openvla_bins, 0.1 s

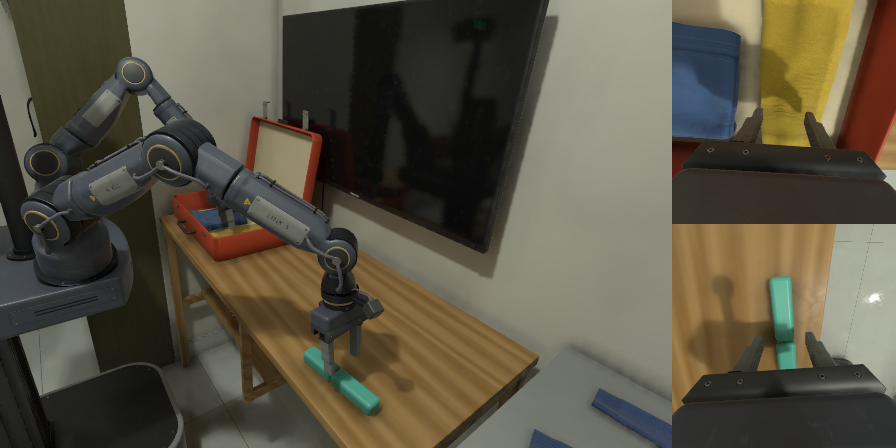R 13 260 712, 4 96 29, -71 23 -66, 61. L -377 -6 1285, 10 90 43, 62 28 -73, 59. Base. Camera 581, 6 -92 -39

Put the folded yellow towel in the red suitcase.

128 128 128 128 128 128 140 129 126 135 125 128 125 114 128 128 128
